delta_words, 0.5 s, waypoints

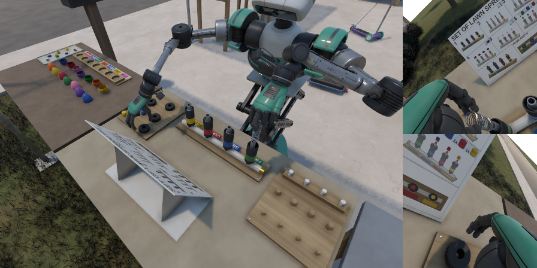R -301 652 681, 0 100 1, -82 0 -58, 68, tips 15 6 124, 24 88 126, 6 89 125, -10 40 66, -21 39 60. L 166 460 469, 0 100 1, 67 -1 74, 19, tips 15 -27 125, 25 -59 126, 6 -63 125, -10 -42 60, -21 -40 55. Base. Camera 699, -3 73 68, 100 3 0

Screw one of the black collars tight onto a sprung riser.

R down 9 close 6t500504500i500497500m500496500r500500500l500500499 L left 1 down 5 tipaway 1 close 15t501493498i499504498m500502499r500500500l500500500 B500500500
